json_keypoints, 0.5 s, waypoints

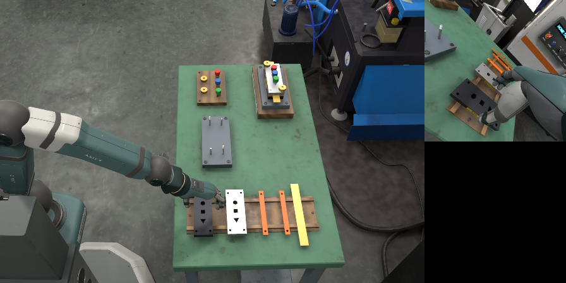R 95 -475 77, -1 0 -100, 5 -100 0, 72, tips 15 4 124, 24 90 126, 6 91 125. Base. Camera -498 -505 1171, 60 0 -80, 2 -100 1
{"arm": {"points": [96.1, -474.9, 197.0, 92.9, -429.0, 77.1, 97.7, -520.5, 77.0], "thumb": [15.4, 3.8, 124.4], "index": [23.8, 90.1, 125.6], "middle": [5.9, 90.8, 125.3]}, "base": [0.0, 0.0, 0.000]}

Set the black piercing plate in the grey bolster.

{"arm": {"points": [95.2, -475.1, 193.9, 92.2, -430.4, 73.9, 97.1, -519.9, 73.9], "thumb": [15.3, 4.3, 124.5], "index": [23.8, 89.1, 125.6], "middle": [5.9, 88.8, 125.3]}}
